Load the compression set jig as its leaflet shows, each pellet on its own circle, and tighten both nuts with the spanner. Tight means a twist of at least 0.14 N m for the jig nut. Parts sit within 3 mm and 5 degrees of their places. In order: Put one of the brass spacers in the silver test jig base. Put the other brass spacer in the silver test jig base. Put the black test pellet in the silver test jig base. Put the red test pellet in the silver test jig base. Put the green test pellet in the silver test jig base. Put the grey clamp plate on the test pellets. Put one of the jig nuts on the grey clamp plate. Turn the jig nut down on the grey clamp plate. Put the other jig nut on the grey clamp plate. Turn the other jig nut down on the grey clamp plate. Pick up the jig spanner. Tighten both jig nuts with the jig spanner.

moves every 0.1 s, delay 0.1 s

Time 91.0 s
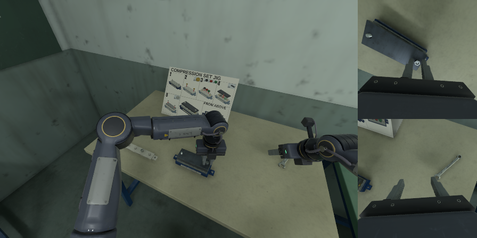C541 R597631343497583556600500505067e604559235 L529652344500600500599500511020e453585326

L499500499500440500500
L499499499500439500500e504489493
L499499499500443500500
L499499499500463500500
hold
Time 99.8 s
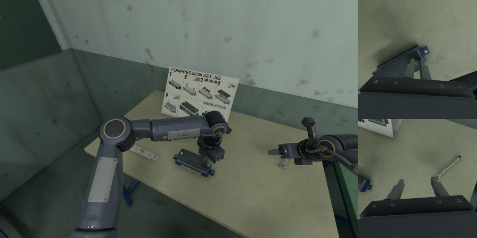C541 R597631343497583556600500505067e604559235 L529652344500600500541500409012e452592330

L499500499500559500500e500514505
L499500499500559500500
L499500499500560500500
L499500499500558500500
L498500499500559500500
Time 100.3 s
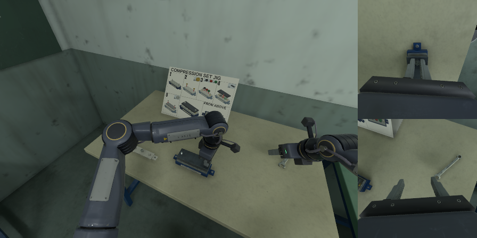C541 R597631343497583556600500505067e604559235 L529653344500600500437500422012e452598332

L498500499500560500500e499511503
L499500499500559500500
L499500499500560500500
L499500499500561500500
L499500500500560500500e500509502
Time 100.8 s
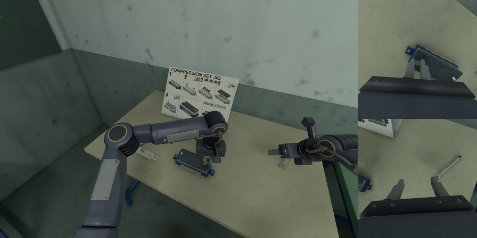C541 R597631343497583556600500505067e604559235 L529653344500600500402500518012e452602333

L499500500500546500507
L499500500500522500500
hold
hold
hold
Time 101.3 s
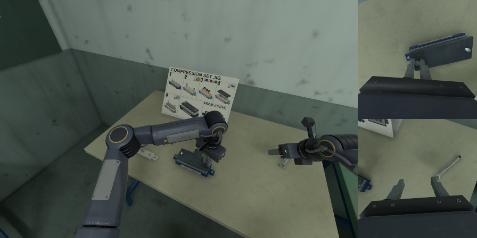C541 R597631343497583556600500505067e604559235 L529653344500600500432500573013e452604334

hold
L499499498500488500500
L499499498500467500500
L499499499500451500500e499496499
L499499499500445500500
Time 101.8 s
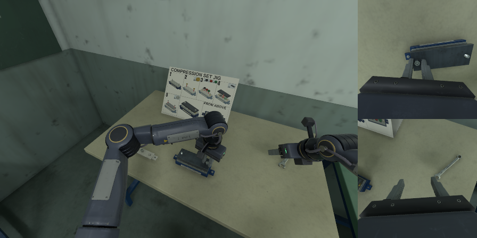C541 R597631343497583556600500505067e604559235 L529653344500600500418500557019e452603333

L499499499500445500500
L499499499500445500500e498493498
L500499499500444500500
L500499499500445500500e500494498
L499499499501444500500
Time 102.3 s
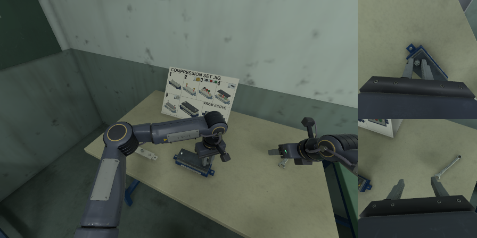C541 R597631343497583556600500505067e604559235 L529653344500600500405500470019e452600332

L499499499500443500500
L499499499500444499500e499493498
L499499499500444499500
L499499499500444500500
L499499499500445500500
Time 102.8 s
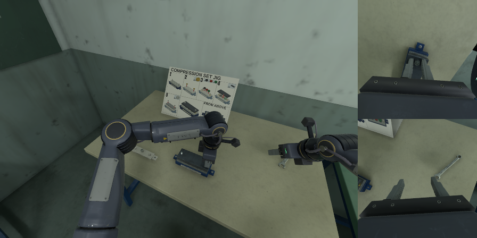C541 R597631343497583556600500505067e604559235 L529653344500600500486500401019e451596331

L499500499500445500500e501492497
L499499500500445500500
L499499500500444500500
L499499499500445500500
L499499499500444500500e501491496
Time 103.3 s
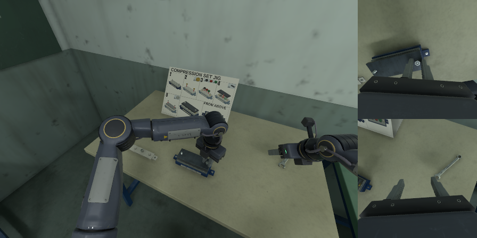C541 R597631343497583556600500505067e604559235 L529653344500600500577500436019e452590329

L500499499500444500500
L499499499500445500500
L499499499500445500500
L499500499500443500500
L499499499500445500500e503491494
